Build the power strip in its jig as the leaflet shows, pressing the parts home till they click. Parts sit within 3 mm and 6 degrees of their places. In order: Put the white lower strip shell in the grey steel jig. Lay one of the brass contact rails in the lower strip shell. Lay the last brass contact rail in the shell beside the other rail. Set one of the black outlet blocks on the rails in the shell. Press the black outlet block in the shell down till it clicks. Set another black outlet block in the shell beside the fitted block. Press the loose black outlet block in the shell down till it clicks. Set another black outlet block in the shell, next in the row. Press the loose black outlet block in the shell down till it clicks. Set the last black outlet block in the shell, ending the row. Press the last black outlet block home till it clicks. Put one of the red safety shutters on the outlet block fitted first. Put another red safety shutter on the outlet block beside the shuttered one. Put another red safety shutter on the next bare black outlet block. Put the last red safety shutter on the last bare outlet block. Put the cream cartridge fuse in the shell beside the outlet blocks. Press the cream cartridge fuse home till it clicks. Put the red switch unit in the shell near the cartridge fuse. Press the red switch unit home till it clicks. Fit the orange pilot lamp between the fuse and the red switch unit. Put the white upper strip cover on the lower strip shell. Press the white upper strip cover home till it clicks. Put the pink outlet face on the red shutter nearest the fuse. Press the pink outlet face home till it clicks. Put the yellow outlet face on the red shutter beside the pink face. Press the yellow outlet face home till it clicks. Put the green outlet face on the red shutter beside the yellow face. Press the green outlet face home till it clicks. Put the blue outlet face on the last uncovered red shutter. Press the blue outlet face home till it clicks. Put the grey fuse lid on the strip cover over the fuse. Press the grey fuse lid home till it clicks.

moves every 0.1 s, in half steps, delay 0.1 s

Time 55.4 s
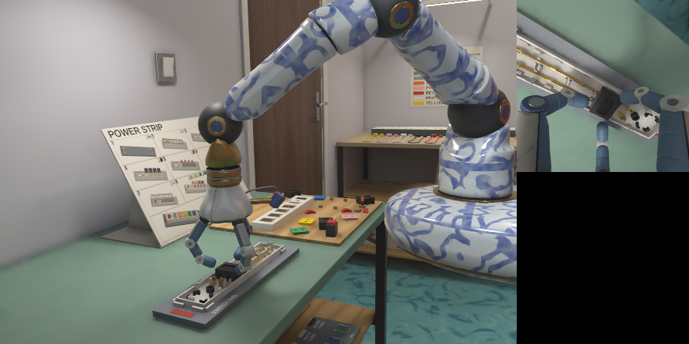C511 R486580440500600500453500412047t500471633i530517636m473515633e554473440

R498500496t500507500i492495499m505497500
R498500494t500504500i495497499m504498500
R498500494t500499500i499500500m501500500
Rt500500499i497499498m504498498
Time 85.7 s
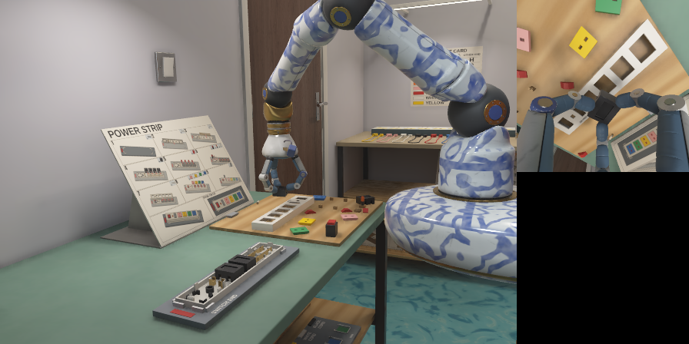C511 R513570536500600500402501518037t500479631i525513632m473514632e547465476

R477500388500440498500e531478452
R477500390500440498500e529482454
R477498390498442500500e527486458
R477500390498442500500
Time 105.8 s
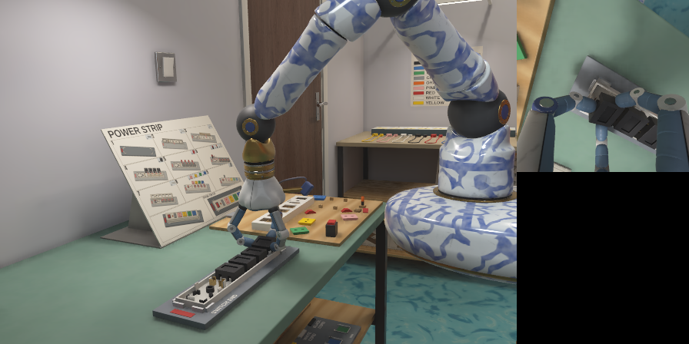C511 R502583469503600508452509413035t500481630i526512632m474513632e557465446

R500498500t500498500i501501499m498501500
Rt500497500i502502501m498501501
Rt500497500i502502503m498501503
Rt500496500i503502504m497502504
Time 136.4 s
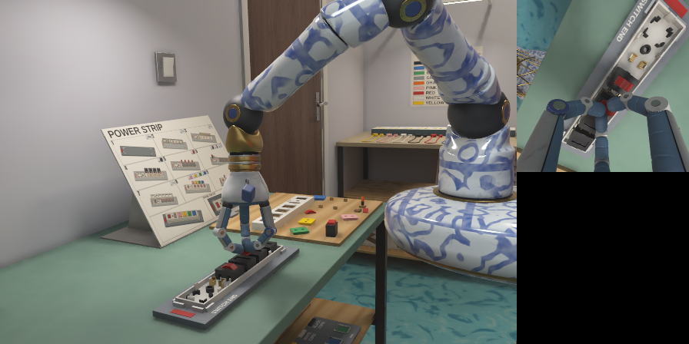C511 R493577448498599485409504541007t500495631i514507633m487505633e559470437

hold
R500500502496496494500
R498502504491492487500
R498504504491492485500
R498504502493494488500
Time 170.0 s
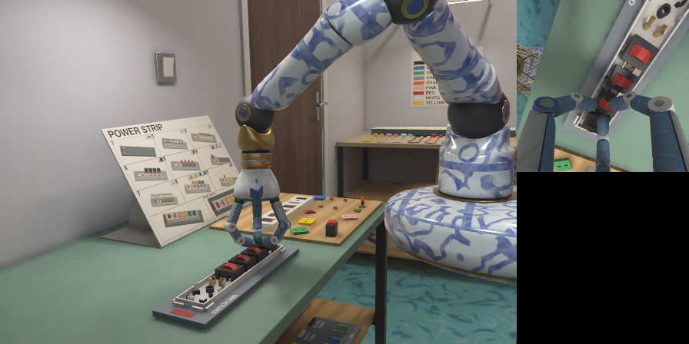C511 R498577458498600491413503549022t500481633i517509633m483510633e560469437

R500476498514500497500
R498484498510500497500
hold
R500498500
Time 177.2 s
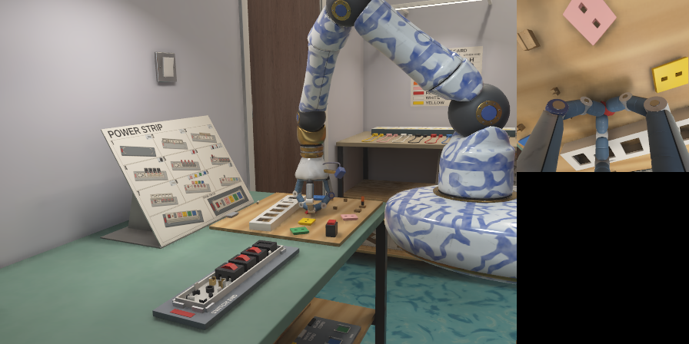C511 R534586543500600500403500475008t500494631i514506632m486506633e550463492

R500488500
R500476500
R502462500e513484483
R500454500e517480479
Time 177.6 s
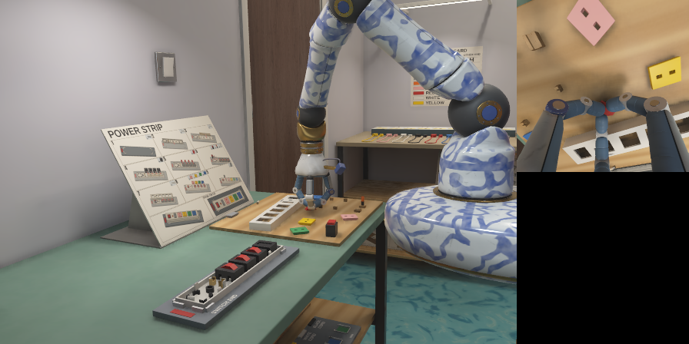C511 R534583543500600500403500475008t500494631i513506632m486506633e551461491

R500456500e517482483
R500466502
R500482500
R500494500
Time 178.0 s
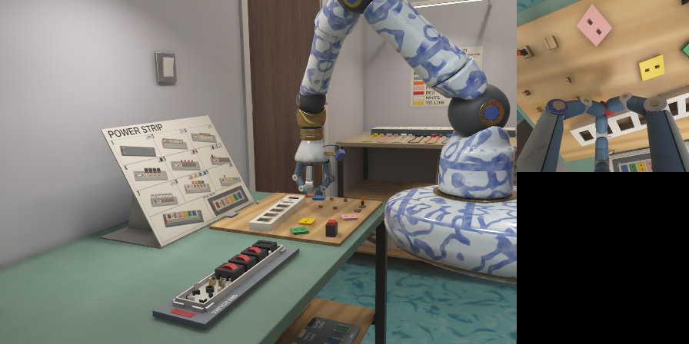C511 R534574543500600500403500475008t500494631i513506632m486506633e554457487

hold
hold
R495494488
R488488469500502500500
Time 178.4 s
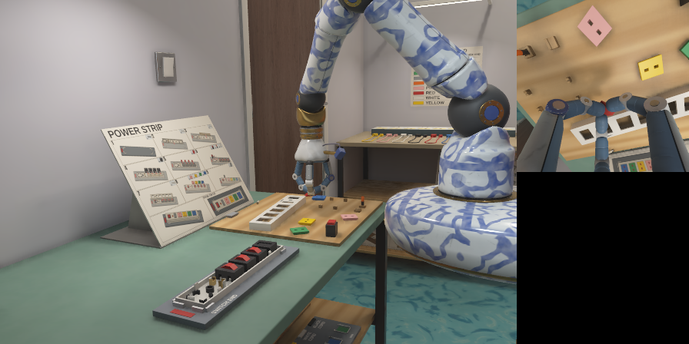C511 R534574543500600500403500475008t500494631i513506632m486506633e555457487

R477488443498510498500
R467492422496516498500
R461498409494522498500e500502438
R460500401492528496500
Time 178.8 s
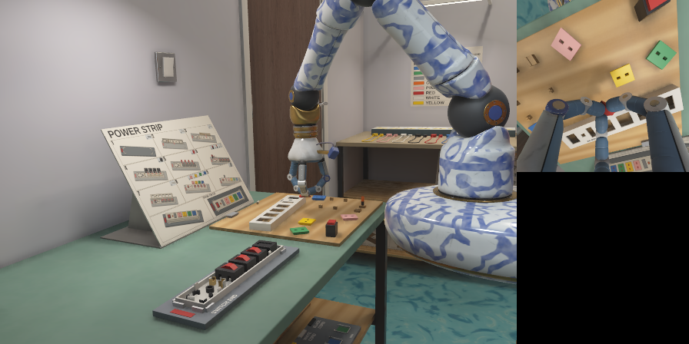C511 R528572530501600498401500484008t500494631i513506632m486506633e556455479

R460500401492530496500
R460500401492528498500
R460500403492528500500e507508450
R458500401490530499500e505510450
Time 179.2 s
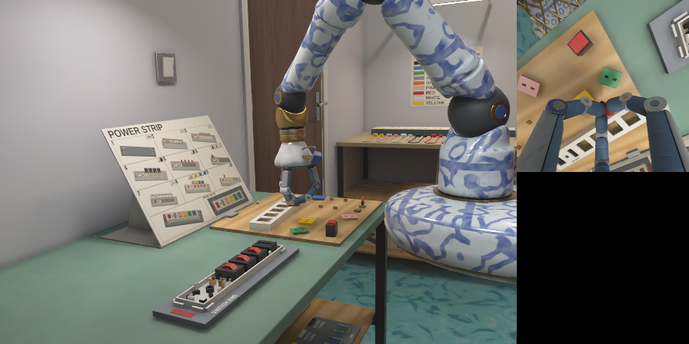C511 R520572509502600493400503505008t500494631i513506632m486506633e557456466

R458500401490530499500e507510454
R460500403492528500500e509508458
R462500405492528500500e508510460
R462500407492528500500e508510462
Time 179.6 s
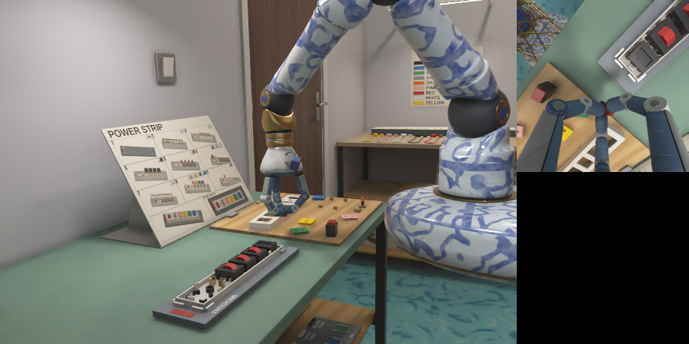C511 R511572488501599487403504526008t500494631i513506632m486506633e558459456

R467504420492522502500e506512468
R474508434494514502500
R481512453
R486516465498502500500
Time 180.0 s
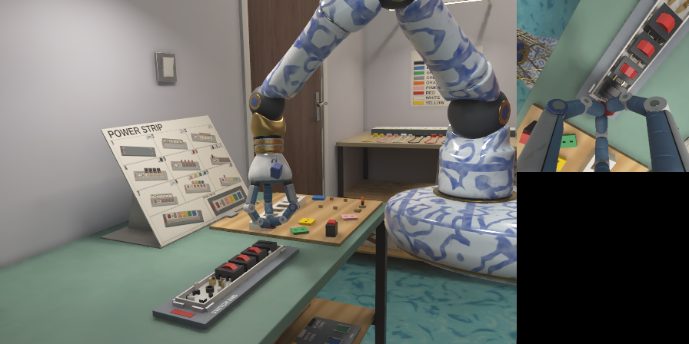C511 R505573471499599483408506539008t500494631i513506632m486506633e559461448

R491518479
R496518492
hold
R500504500
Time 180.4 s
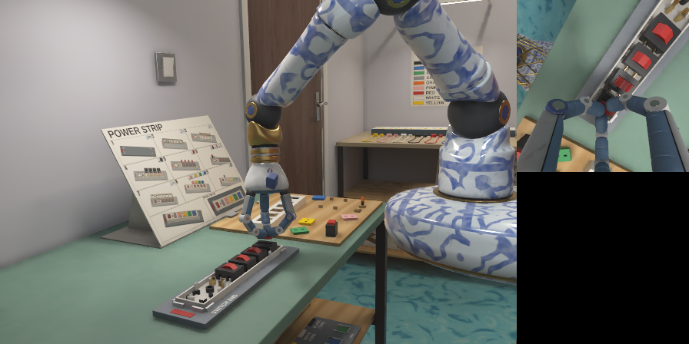C511 R503577467499598482408506539008t500494631i513506632m486506633e558464446

hold
hold
R500502502
R498504502502500502500
R498508502
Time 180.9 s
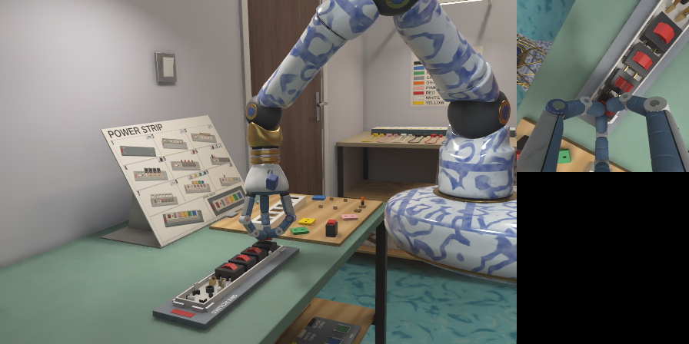C511 R503578468499598482408506539008t500494631i513506632m486506633e557464447

R500508500
R502508500
R502506500
R500504504
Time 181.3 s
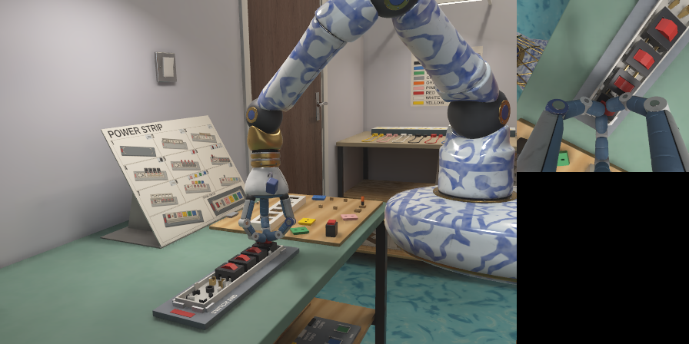C511 R503579468498599483408505539008t500494631i513506632m486506633e557465446

R498502506
R498502504
R500504500i496500498m504500498
hold
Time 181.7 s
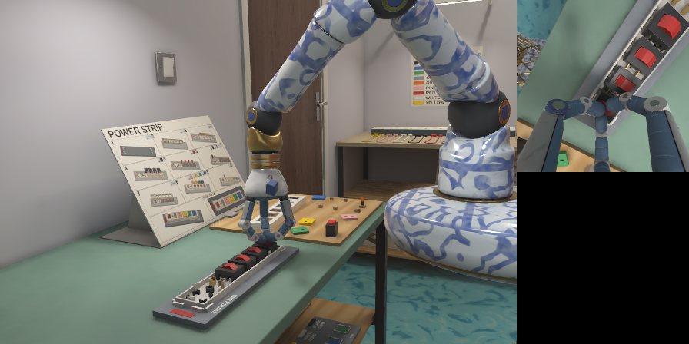C511 R503580468498599483408505539007t500494631i514506632m486505633e556465447

hold
hold
Ri498500499m502500499
Ri499500500m500499500
Rt500499500i501501500m499501500
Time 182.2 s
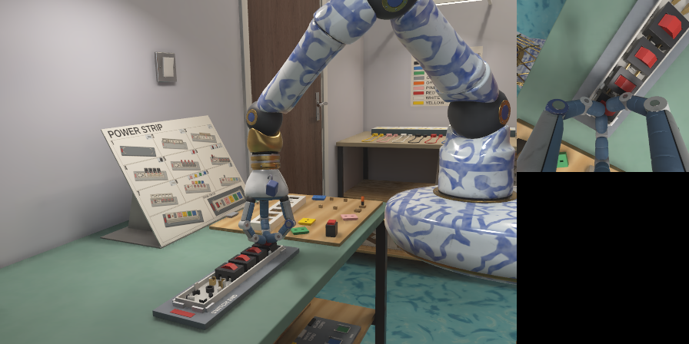C511 R503580468498599483408505539008t500494631i514506633m486506633e556466447

Rt500498500i502501500m498501500
Rt500497500i503502500m497502500
Rt500496500i503502500m496502500
Rt500490501i504503500m493505501
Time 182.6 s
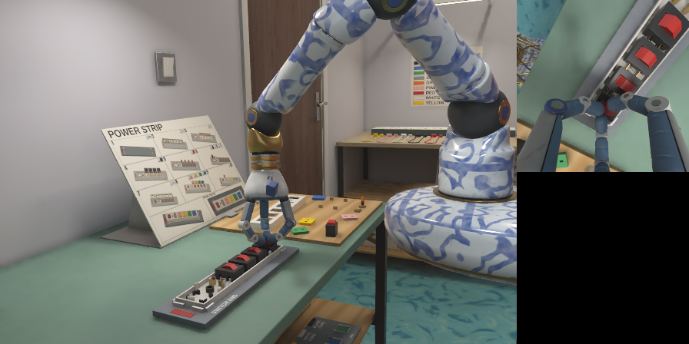C511 R503580468498599483408505539011t500492631i515507633m486506632e556466447

Rt500490501i502502500m494506501
Rt500493501i500501500m495506501
Ri498500500
R500496500502500500500
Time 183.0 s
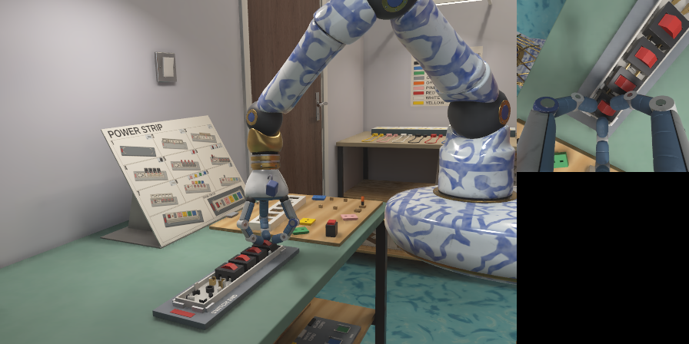C511 R503580468498599483408505539025t500482632i518509633m480511632e556466447

R500486500506500498500i499500500m498502501
R500476498514500499500m501500500
R500470498520500499500m504497500
R500470498520500499500m505496500
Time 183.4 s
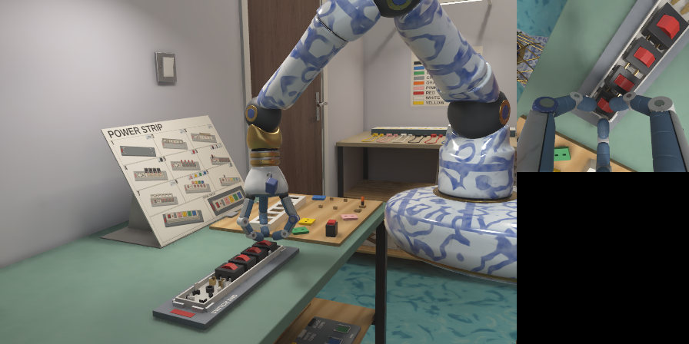C511 R503578468499599488408504540026t500481632i517509633m478513633e559465444

R498474498516500499500
R498482500510500499500
R500492500e505506484
Re501506490
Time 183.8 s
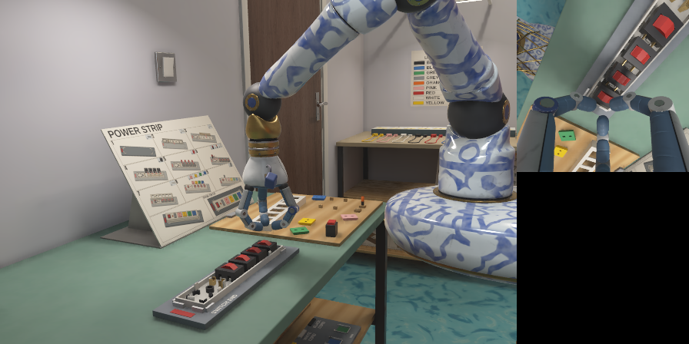C511 R503572468499600499408500540022t500481632i517509633m483510633e563464439

hold
hold
hold
R499496518t500499500
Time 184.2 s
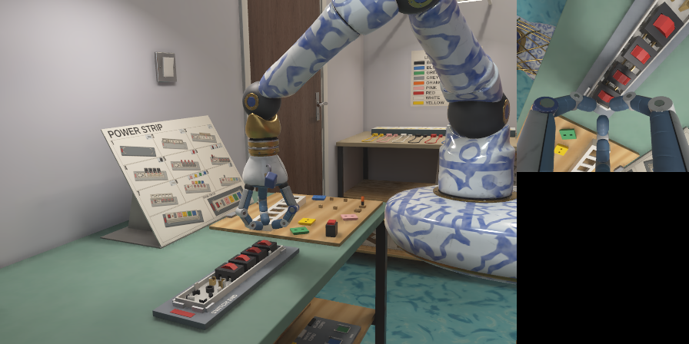C511 R503572468500600500408500540022t500481632i517509633m483509633e563465438

R498492538500506500500t500501499i497499498m503498498
R498492566500524498500t500501500i499500500m501500500
R497496586500544498500t500501500i497499499m502499499
R495500590500560498500t500502500i497498499m503498499
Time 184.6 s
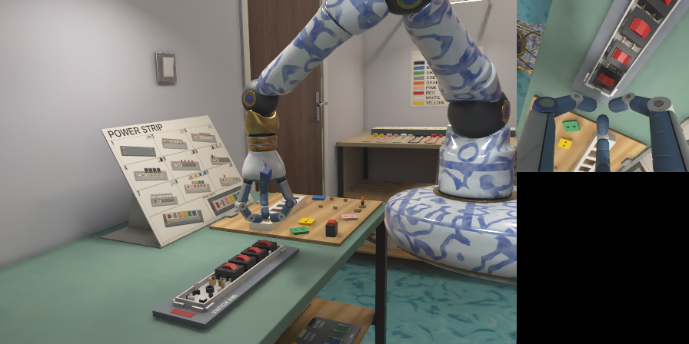C511 R502571478500600500413500550020t500482632i515509632m485509632e561465441

R495500584498570498500t500500501i501500501m500500501e461524522
R497500578498572500500m499501501e461528522
R497500578500572500500i502501501
R495500580500572500500
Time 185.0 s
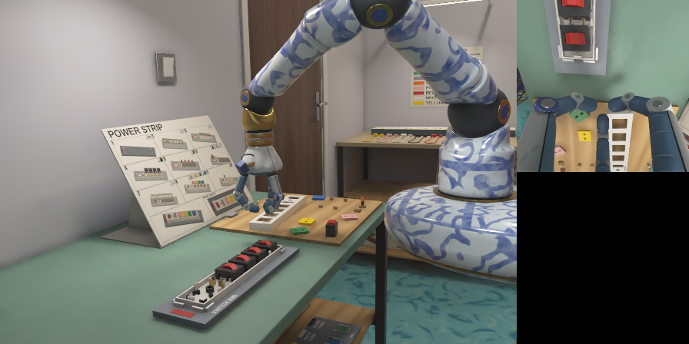C511 R501571496501600498449502586019t500482633i515509632m485509632e552469446

R495500582498574500500
R497500580498572500500e464528540
R497500580498572500500e466530538
R497500578498572500500e467530542
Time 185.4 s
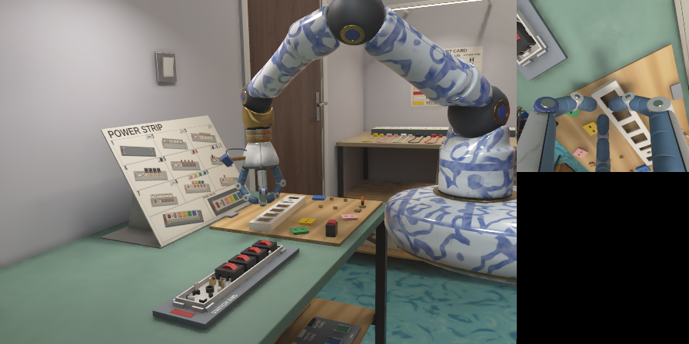C511 R501571513500600496500504600020t500482633i516509633m485509633e545475455

R497500580498574502500e469528546
R497500582500574502500
R497500580500572502500
R497502578500572502500
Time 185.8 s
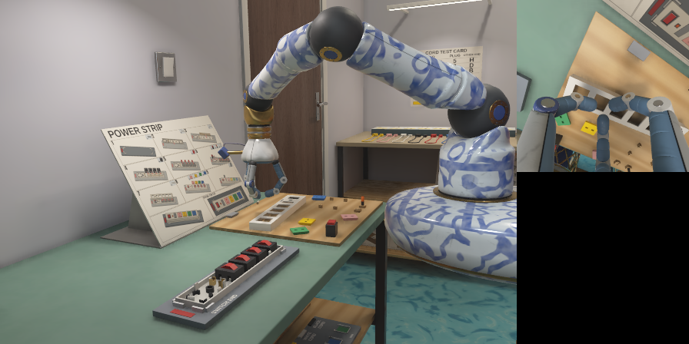C511 R500571530498600495551506586020t500482633i516509633m485509633e538481465

R497500580500574502500
R495500578500572502500e481530551
R497500578500572504500e483532551
R497502578500572504500e487530551
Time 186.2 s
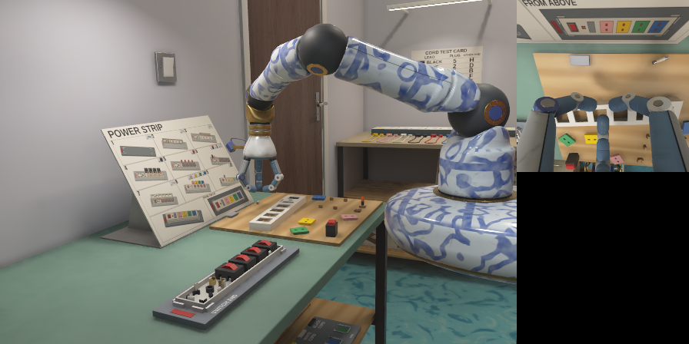C511 R499572547494600496588507547020t500482633i516509633m485509633e534487476

R497502580500572504500e491528554
R495510580502566502500
R497518578502558502500
R498530560502536502500
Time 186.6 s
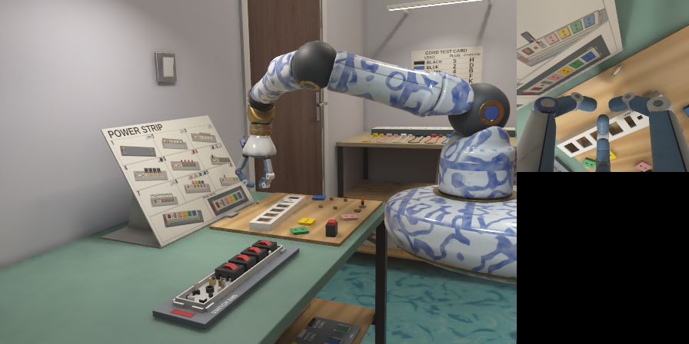C511 R498573564492600500600508498020t500482633i516509633m485509633e531493488

R498538540502516502500
R499538518
R502530508
R500516500
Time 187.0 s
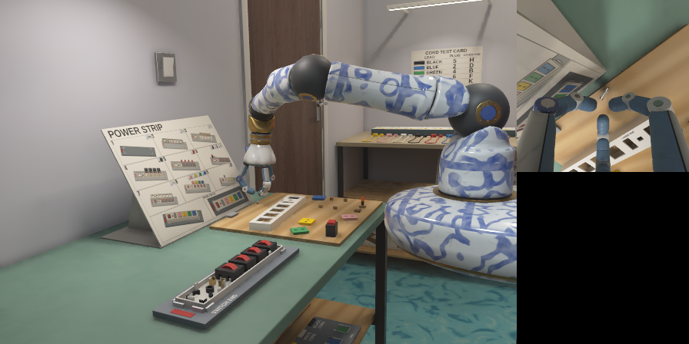C511 R498581572491600501599509486020t500482633i516509633m485509633e531499497

hold
hold
hold
R502506506500498502500
R503512510500496504500
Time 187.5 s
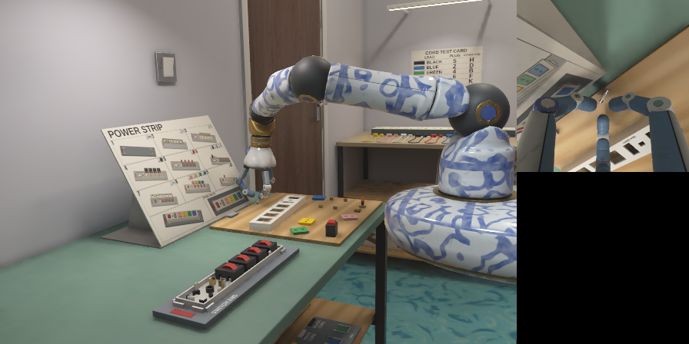C511 R498582571491600501599509487020t500482633i516509633m485509633e531500497

R505518510502496504500e498512508
R504520506502496504500e498512504
R502518504e498512504
R500514502
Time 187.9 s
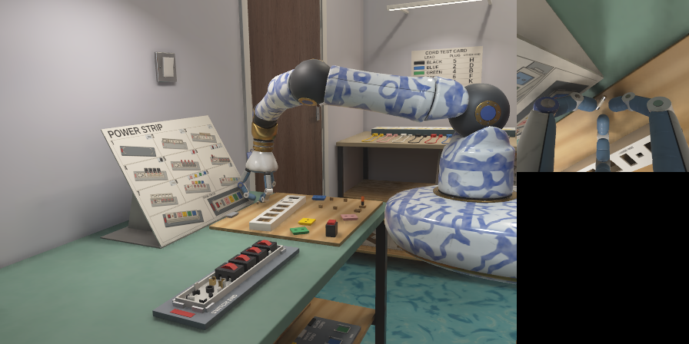C511 R498585573488599501599512490020t500482633i516509633m485509633e530502498

R500508500
hold
hold
Rt500503500i498499501m502499501
Rt500506500i496498501m504498501
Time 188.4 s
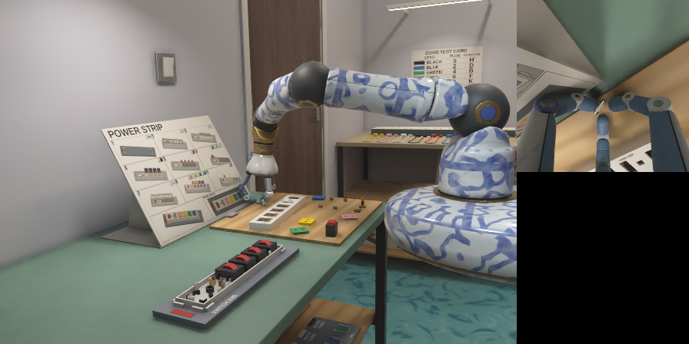C511 R498587574488599502599512490019t500482633i516508632m485509632e530503498

Ri496498500
Rt500505500i495498500m504497500
Rt500500499i495498500m505497500
Rt500499500i495498500
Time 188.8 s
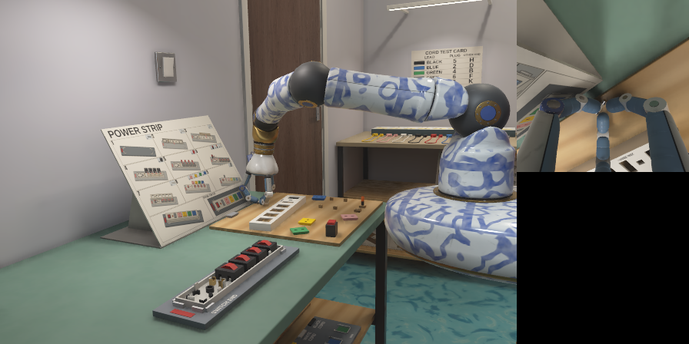C511 R498587573488599502599512490010t500488633i512507633m488507633e530503498

Ri495497500m505497500
Ri495497499m505497499
Ri495497500m500500499
Rt500502498i498498497m502499497
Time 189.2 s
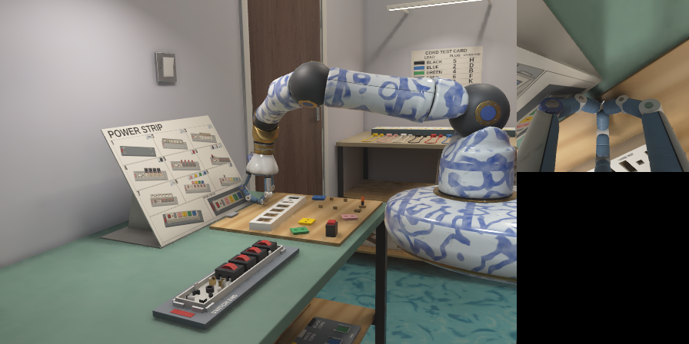C511 R498587574488599502599512490004t500487633i507505633m492504633e530503498

Rt500504497i496497496m504498496
Rt500504498
R500500498
R500490498
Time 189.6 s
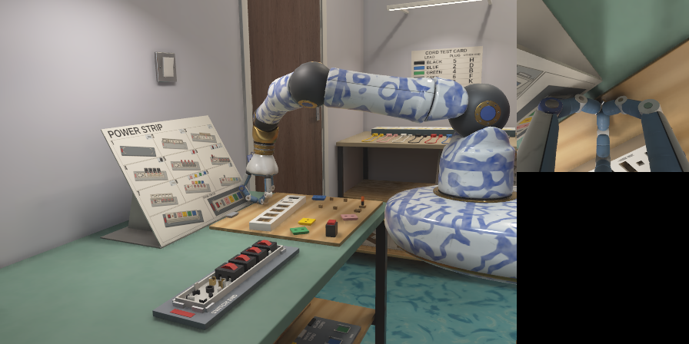C511 R498587574488599502599512490004t500487632i506505632m493505632e530503498

R500476500
R500460502
R500452502
R500456500
